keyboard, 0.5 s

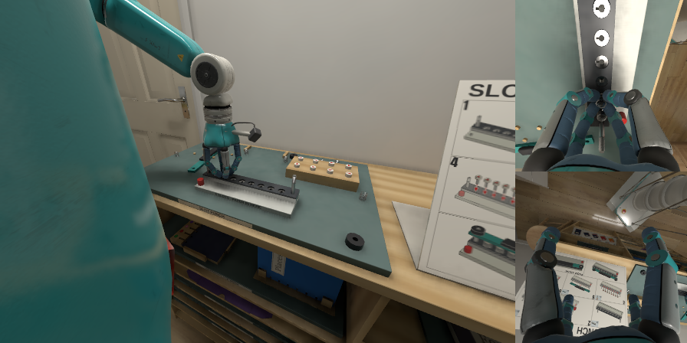R 348 -52 -52, 0 100 0, -57 0 82, 126, tips 0 -73 123, 72 0 123, 0 72 123, -72 0 123. L -84 205 384, 0 100 1, 34 1 -94, 11, tips 0 12 122, 11 0 123, 0 -12 123, -12 0 123. Base. Head 55 28. Camera 265, 0 47 88, 100 0 0

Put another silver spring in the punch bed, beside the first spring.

L> z10 thumb 0 7 1 index 13 0 3 middle 0 -8 1 ring -13 0 3
